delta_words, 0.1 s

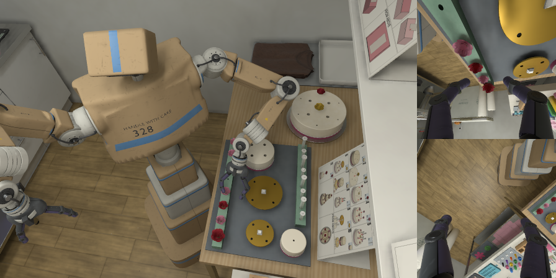R -557 836 327, 0 100 0, 88 0 48, 126, tips 0 -74 146, 0 74 147. L -32 1200 582, -23 85 -48, 90 0 -43, 62, tips 0 40 146, 0 -39 146. Base. Camera 1322, -9 81 58, 99 11 0

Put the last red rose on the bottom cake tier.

R left 1 tipaway 0 L left 36 down 15 near 16 cw 5 open 1t500500500i500500500 B500500500
